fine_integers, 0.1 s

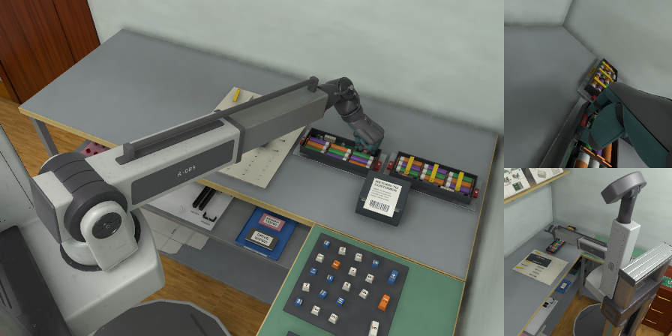R 861 -24 32, 1 0 -100, 44 -90 1, 6, tips 16 28 122, 16 65 123, 7 33 73, -8 29 66, -17 30 58. Base. Camera -8 -618 1030, 40 55 -73, 80 -60 -2
86066,-2417,3154,30542,7108,189,563,1597,2804,12161,1561,6480,12260,652,3253,7258,-756,2933,6551,-1710,3050,5844,0,0,0

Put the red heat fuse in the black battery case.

86060,-2382,3149,30545,7114,187,0,1597,3154,12111,1611,6131,12210,648,3243,7231,-783,2959,6415,-1586,3071,6012,-6,-6,1
